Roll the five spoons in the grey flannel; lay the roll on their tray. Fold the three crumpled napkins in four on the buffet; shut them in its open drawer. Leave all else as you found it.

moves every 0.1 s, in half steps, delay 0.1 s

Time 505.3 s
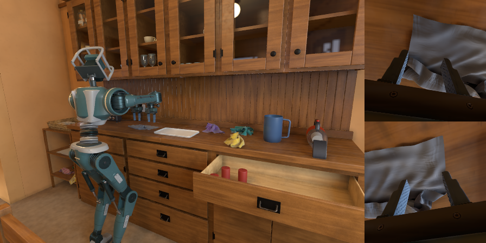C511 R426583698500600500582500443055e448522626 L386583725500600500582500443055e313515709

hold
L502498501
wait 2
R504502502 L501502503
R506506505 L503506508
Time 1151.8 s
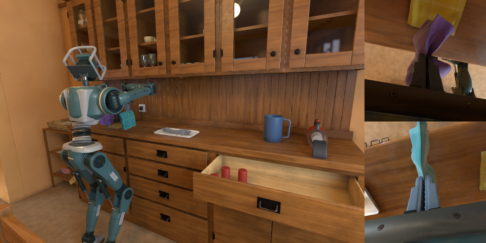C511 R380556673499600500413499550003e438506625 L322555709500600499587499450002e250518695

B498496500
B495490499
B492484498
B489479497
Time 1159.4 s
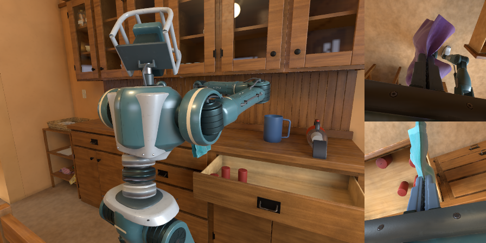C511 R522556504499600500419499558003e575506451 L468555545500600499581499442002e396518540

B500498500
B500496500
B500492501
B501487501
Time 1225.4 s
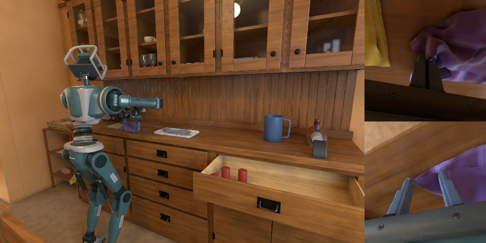C511 R398594666500600500424500565043e450532614 L364591699500600500579500438002e289527705

R500512500
R498508499
R498504499502500501500
hold
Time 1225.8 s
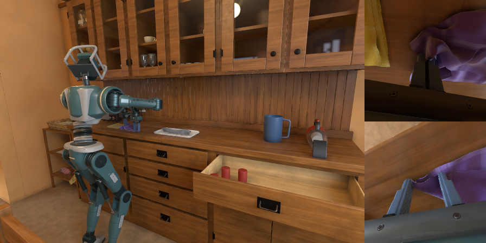C511 R397596666500600500424500564043e450533613 L364591699500600500579500438002e289527705

hold
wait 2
R500504500
R500506500
R500506500
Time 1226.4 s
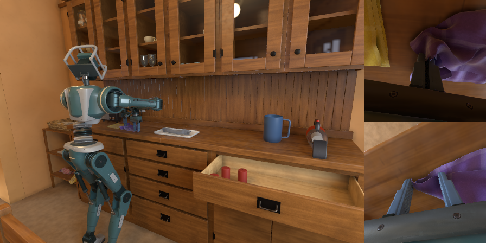C511 R397596666500600500424499564043e450533613 L364591699500600500579500438002e289527705

R502506501
R502506501
R500506500500500500494
hold
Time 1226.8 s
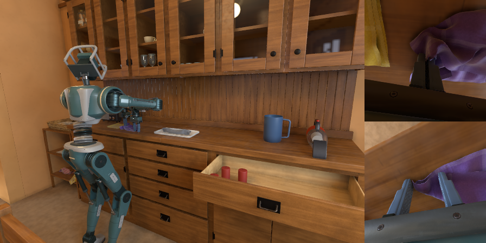C511 R397597666499600501423499564043e450534613 L364591699500600500579500438002e289527705

hold
hold
R504506497499500497494
hold
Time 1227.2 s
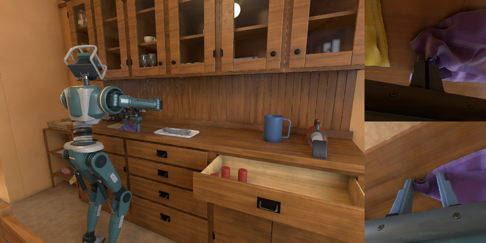C511 R397597667499600501423499564038e450534613 L364591699500600500579500438002e289527705

hold
R501506498
R501506498498500499495
hold
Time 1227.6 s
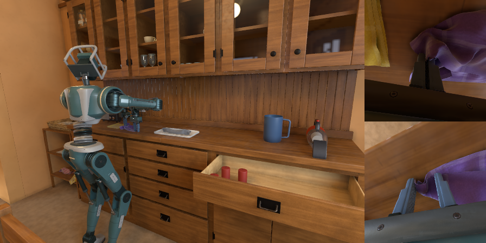C511 R397597667500600501423499564028e450534613 L364591699500600500579500438002e289527705

hold
hold
R504506497498500499494
hold
hold
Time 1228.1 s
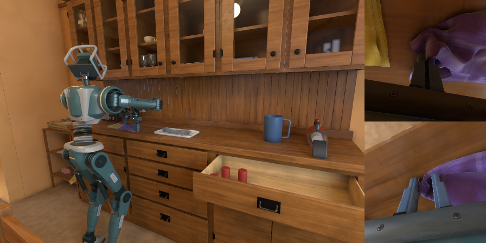C511 R397597667500600501423499564021e450534613 L364591699500600500579500438002e289527705

R501506498
R501506498498502499495
hold
R504506497498500499500
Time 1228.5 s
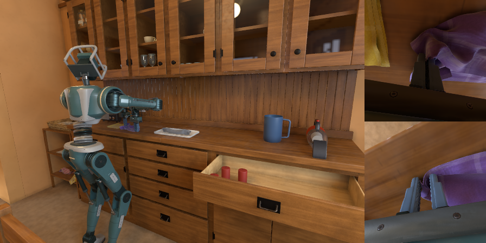C511 R397597667500600501424499565016e450534613 L364591699500600500579500438002e289527705

hold
R501506498498500499495
R501506498
hold
hold
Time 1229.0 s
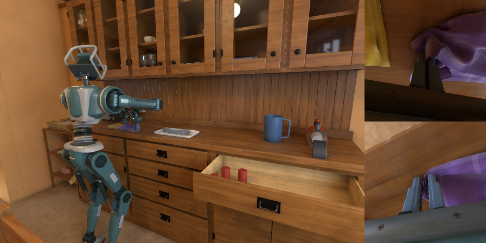C511 R397597667500600501424499564012e450534613 L364591699500600500579500438002e289527705

R501506498498500499496
hold
hold
hold
R503506499500500500497
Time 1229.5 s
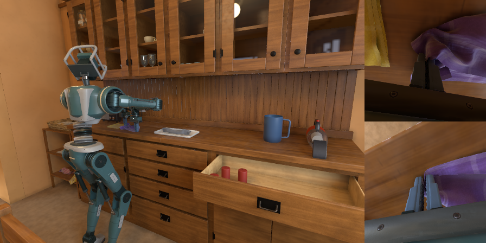C511 R397597667500600501424499564006e450534613 L364591699500600500579500438002e289527705

hold
hold
R501504498
R501506498
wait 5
L500500500500500500511
hold
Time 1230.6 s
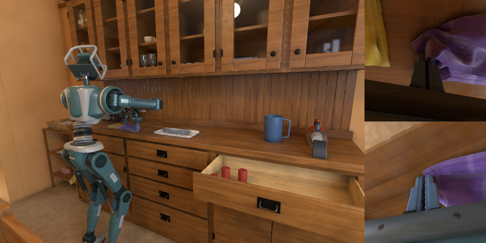C511 R397597667500600501424499564003e450534613 L364591699500600500579500438002e289527705

hold
hold
L502500501499500502512
hold
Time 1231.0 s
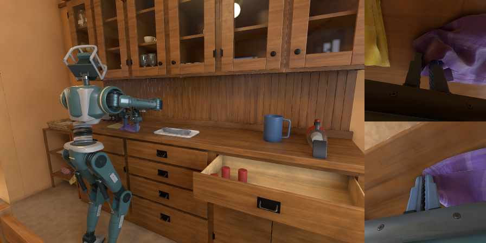C511 R397597667500600501424499564003e450534613 L364591699500600500579500438013e289527705

hold
hold
L499500502500500500510
L500496500
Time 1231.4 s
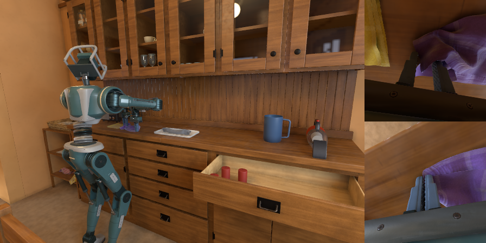C511 R397597667500600501424499564003e450534613 L364591699499600500579500438025e290527705

L500490500500500500510
L500486500
L500486500
hold
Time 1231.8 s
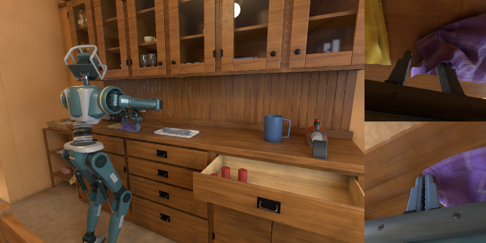C511 R397597667500600501424499564003e450534613 L364589699499600500579500438044e290526705

hold
hold
hold
hold
R501504498 L500494500
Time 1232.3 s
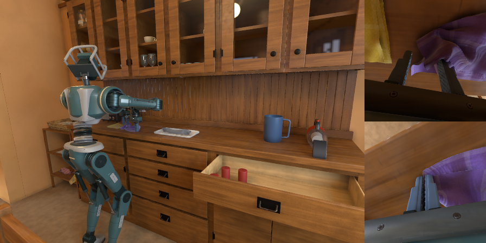C511 R397597667500600501424499564003e450534613 L364588699499600500579500438044e290525705

R502502496 L500488500
R504498497 L499476502501500498500
R504496497 L500468500
R504494497 L500472500500494500500
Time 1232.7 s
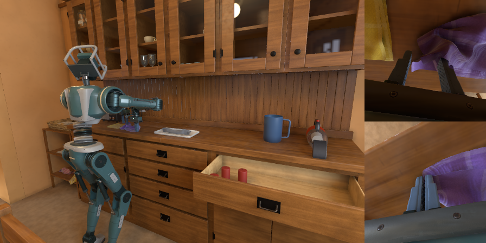C511 R398597666500600501424499565003e450534613 L364585699500600500579500438044e289524705

R506494496 L500478500500486500500
R510496494 L502484501500476500500
R511498492498498499500 L500488500500468500500
R513500493 L501488498500464500500
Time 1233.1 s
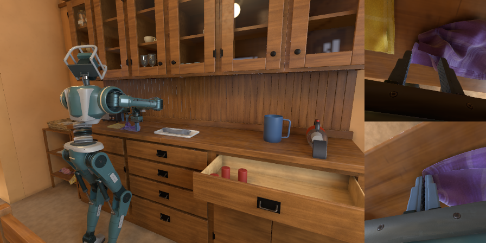C511 R399596665500600500423499564003e451533612 L364580699500600500586500449044e289522705

R513500493 L501488498500464500500
R513498491 L503488499500464500500
R513498491 L502490501500462500500
R510500494498498499500 L500492500498462499500
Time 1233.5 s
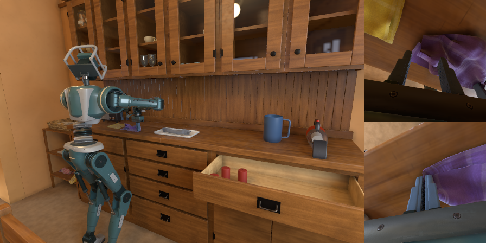C511 R402596663500600500423500564003e453533609 L364577699500600501597500474044e289521705

R509500496 L500494500498464499500e497492501
R506500496 L500498500500464500500
R507500495 L502498501500464500500
R506500496 L501498498500464500500
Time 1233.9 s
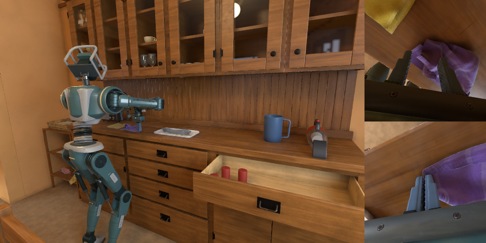C511 R404596662501600499423501563003e454532608 L364576699501600500600499502044e289520705

R506500496 L501498498500464500500
R506500496 L501498498500464500500
R506500496 L500498500500464500500
R506500496500498500500 L500498500500464500500
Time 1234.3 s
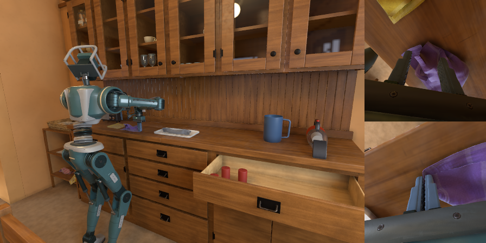C511 R405596661501600499423501563003e455532606 L364576699501600500596499529044e289520705

R506500496 L503498499500464500500
R506500496 L503498499500464500500e504496502
R506500496 L503498499500462500500
R506500496 L500498500498462499500
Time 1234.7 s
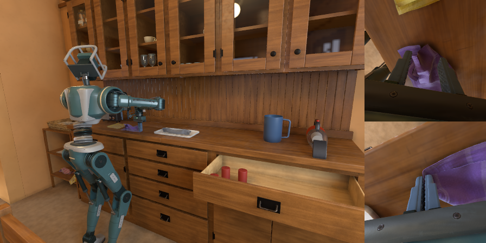C511 R407596661500600499422501563003e456532605 L365575699500600501584499554044e289520705

R504500496 L500500500498466499500
R504500497 L500500500500480500500
hold
hold
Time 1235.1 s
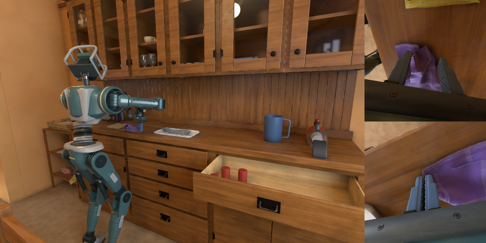C511 R408596660501600499422501563003e456532604 L365575699501600500571499570044e289520705

L500500500500500500500
hold
L500500500500498500500
R501498498502498501500 L500498500499484502500
R502496496 L501496498499470502500
R504496496 L503496499499464502500e502494501
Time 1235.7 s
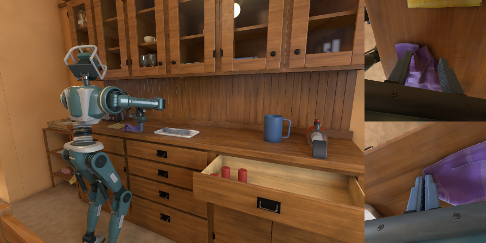C511 R408595660500600500421500562003e456532604 L365575699500600500565500576044e290520705

R506500496 L500498500500464500500
R506502496 L500500500500464500500
R506500496 L501500498500464500500
R505500498 L504498497500464500500
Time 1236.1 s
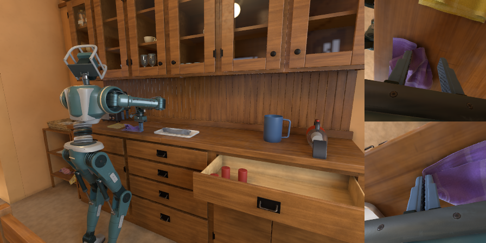C511 R409595659500600500422500562003e457531602 L365575698500600500542500591044e290520705

R505500498 L502500496500464500500
R504500497 L502500496500462500500
R504500497500498500500e501500498 L504500497500464500500e503494499
R504500497 L504500497500464500500
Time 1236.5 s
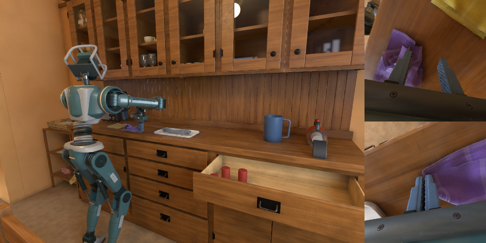C511 R410595658500600500421500562003e458531601 L366574698500600500516500599044e291520705

R504500496 L504500497500464500500
R504498497 L502500496500464500500
R505500498 L502500496500464500500
R505500498 L502500496498464499500
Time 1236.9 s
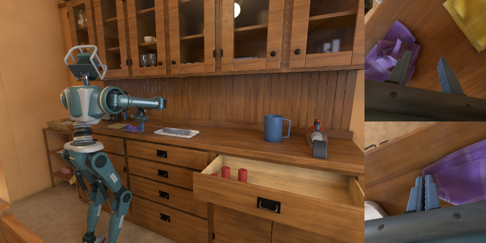C511 R411595658500600500421500561003e458531600 L366574697500600500488500599044e292519705

R504500497 L504500497498464499500
R504500497 L503500499500462500500
R504500497 L503500499500462500500
R504500497500498500500 L502500496500464500500e503494499
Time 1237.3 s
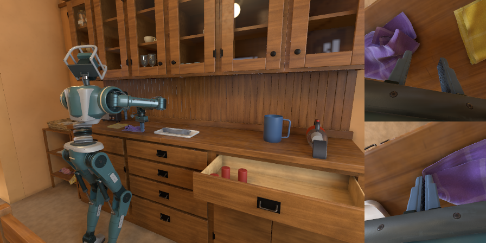C511 R412595657500600500421500561003e458531599 L367574697500600500461500592044e292520705

R504500497 L502500496500464500500
R505500498 L504500497500464500500
R505500498 L504500497500464500500
R504500497 L503500499500466500500
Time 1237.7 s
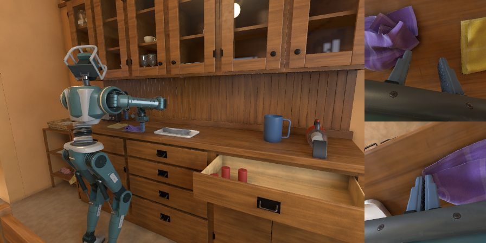C511 R413595657500600500421500561003e459531598 L367574696500600500437500578044e293519705

R504500497 L501500498500470500500
L501500498500476500500
L501500498500484500500
hold
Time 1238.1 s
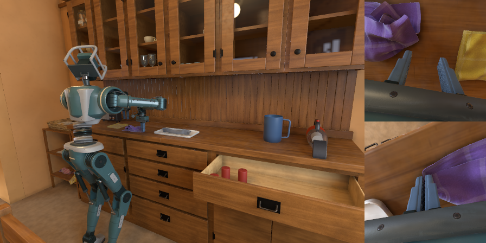C511 R413595656500600500421500561003e459531598 L368574696500600500423500563044e293520705

hold
L501502494500498500500
L500504487
L497504474500496500500
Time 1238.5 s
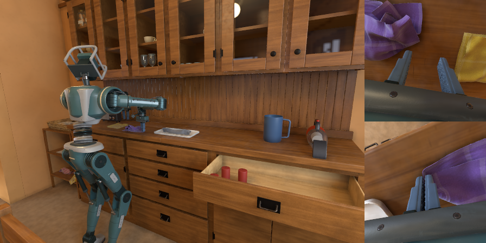C511 R413595656500600500421500561003e459531598 L368575695500600500421500561044e293520705

L496506464500494500500
L497508452500492500500
L497514443500490500500e512500499
L499518439500490500500
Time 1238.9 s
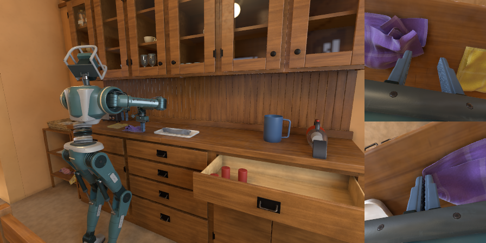C511 R413595656500600500421500561003e459531598 L367576686500600500418500557044e294520705

L498520441500490500500
L498520450500492500500
L500516460
L500510473497496501500
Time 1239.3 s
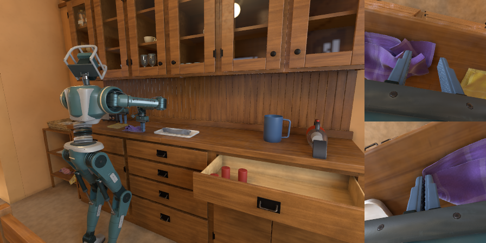C511 R413595656500600500421500561003e459531598 L367580674500600501415500552044e298522704

L500506482
hold
hold
hold
